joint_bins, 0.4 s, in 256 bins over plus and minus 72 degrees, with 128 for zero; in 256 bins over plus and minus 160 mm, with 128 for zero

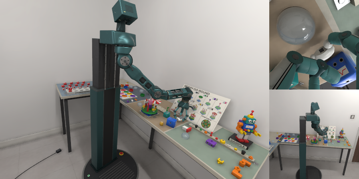R joints -53 43 57 20 -88 130, 376 416 832, 2 -30 -95, 27 -92 29, 49, tips 0 29 107, 30 17 153, -30 17 153. Torso joints 656. Base. Camera 752 -613 1391, -63 71 -32, 72 69 9

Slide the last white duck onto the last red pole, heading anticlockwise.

131 117 168 138 112 131 59 128 128 128 128 128 128 128 128 128 128 128 128 128
